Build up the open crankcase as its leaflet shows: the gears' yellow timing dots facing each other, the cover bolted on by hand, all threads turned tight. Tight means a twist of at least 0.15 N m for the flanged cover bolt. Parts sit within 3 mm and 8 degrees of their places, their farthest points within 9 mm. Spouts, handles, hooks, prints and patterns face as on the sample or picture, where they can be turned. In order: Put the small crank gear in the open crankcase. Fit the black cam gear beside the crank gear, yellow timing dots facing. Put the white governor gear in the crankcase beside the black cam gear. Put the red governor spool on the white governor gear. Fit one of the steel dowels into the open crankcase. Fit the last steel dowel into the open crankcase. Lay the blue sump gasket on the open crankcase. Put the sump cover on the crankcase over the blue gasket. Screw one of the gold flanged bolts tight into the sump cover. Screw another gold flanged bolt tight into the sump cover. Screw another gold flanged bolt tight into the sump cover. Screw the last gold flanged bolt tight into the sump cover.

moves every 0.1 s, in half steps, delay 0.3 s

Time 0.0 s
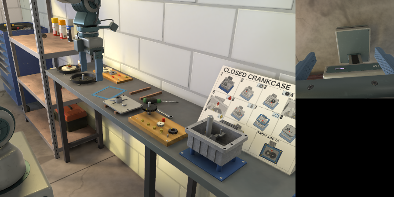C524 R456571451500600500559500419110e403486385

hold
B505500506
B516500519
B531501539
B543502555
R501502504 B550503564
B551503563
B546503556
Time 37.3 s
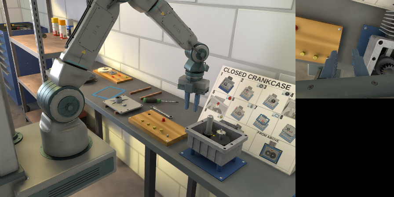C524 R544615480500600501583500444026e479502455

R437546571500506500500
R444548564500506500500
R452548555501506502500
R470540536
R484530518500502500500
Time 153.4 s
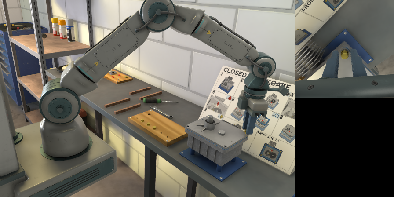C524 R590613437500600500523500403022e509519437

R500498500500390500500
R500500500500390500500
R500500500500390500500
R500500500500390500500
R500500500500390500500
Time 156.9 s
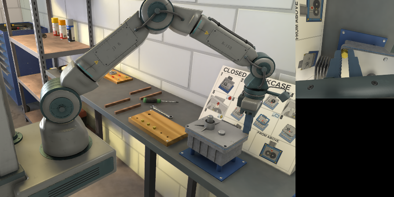C524 R589614438500600500429500430012e509522446

R503500497500610500500
R500500497500610500500
R500500497498612501500
R500500497498612501500
R500500497500610500500
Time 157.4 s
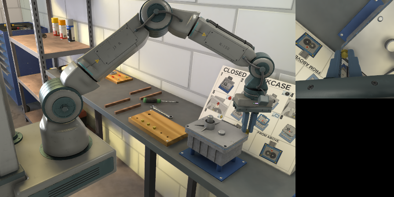C524 R590614438500600501402500522012e509525454

R500500497500602500500
R500500497498566501500
hold
R500500497500504500500
hold
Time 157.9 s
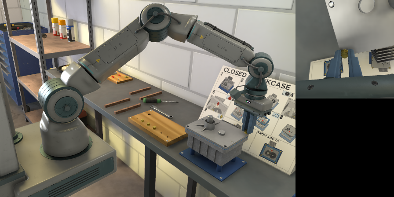C524 R590614438501600500462500592012e509529460

R500500497500498500510
hold
hold
hold
R498502501498492501500
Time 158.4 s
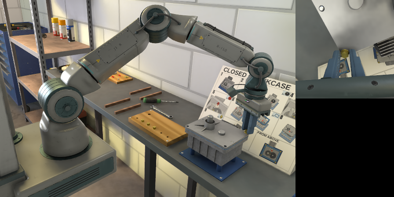C524 R590614437501600500466500594022e509529460

R498500501498456501500e499498496
R500500500500416500500
R500500500500394500500
R500500500500390500500
R500500500500390500500
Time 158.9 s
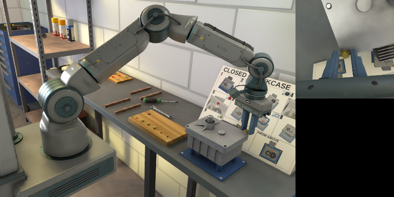C524 R590614437500600500439500579022e509529458

R500498500500390500500
R500498500500390500500
R500500500500390500500
R500500500500390500500
R500500500501390502500
